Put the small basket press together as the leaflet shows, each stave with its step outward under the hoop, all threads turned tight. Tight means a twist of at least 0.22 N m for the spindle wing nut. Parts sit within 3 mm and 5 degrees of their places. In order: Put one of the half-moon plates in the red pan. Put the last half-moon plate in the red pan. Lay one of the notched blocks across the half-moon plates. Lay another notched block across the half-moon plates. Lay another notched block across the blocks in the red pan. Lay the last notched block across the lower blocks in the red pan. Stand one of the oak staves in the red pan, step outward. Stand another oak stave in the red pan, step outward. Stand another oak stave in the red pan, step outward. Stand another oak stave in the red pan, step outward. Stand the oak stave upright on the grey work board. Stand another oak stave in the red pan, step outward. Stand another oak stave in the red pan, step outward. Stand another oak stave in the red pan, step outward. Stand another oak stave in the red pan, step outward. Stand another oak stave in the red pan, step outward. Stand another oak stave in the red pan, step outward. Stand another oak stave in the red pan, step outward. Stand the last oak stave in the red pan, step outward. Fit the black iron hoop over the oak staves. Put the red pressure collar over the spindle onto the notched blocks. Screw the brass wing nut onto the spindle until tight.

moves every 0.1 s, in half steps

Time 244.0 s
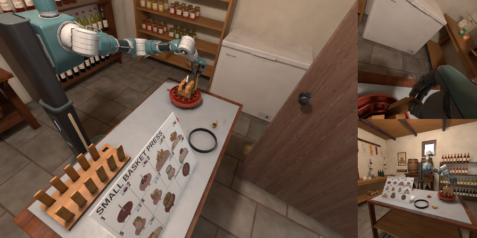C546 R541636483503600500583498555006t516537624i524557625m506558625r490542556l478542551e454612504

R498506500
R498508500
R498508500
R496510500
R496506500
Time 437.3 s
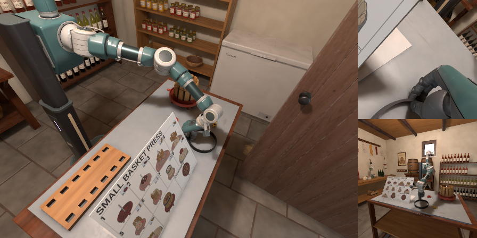C546 R532679389512599497403512522000t514542624i524552625m505557625r490540561l479540555e494594434

hold
Rt506527487m500486493r500501497l500500498
hold
hold
R494498501r499501498l500501498
hold
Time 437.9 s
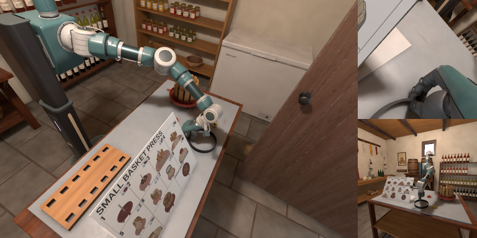C546 R532679390512599497403512522000t515542624i524553625m507557625r490541557l479540552e494594434

hold
hold
Rt504520490i497495497m498489494r500501499l500501500
Rt505521489
hold
Rr500501500
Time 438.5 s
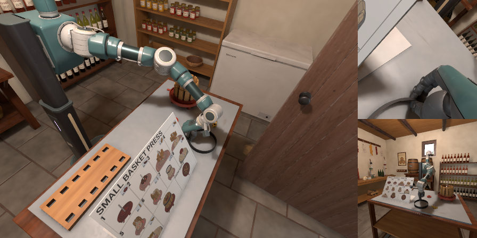C546 R532679390512599497403512522000t514543623i522554624m505557624r490543556l478542551e494594435

R494498499t505520490
hold
Ri499493497
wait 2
R494488501
R494476501
R496454502
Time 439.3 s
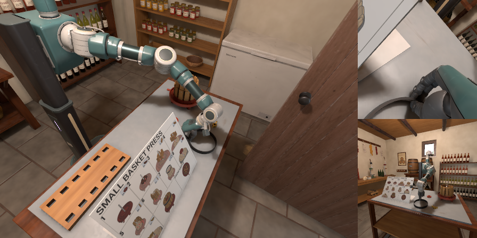C546 R532677390512599497403512522000t515542623i522555624m505557624r490543556l478542551e494592436

R496436500
R494424501
R491420507
R490426525498498498500
R486434543498496498500
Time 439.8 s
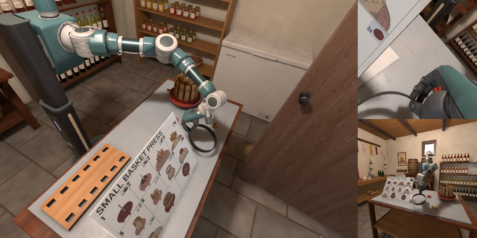C546 R531659392512599497403512521000t517541623i522556625m505555623r490543556l478542551e495581444

R482444561498496498500
R480452568496496498500
R479456572496496498500
R479456572496494498500
R479454572
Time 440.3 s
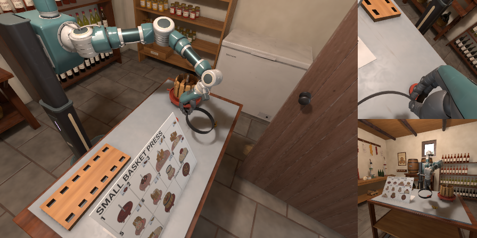C546 R527646410514599496402514517000t517541623i522556624m505555623r490543556l478542551e490572466

R479454572498496498500
R479456572498496498500
R477456574498494498500
R477454574498494498500
R479454572498496498500
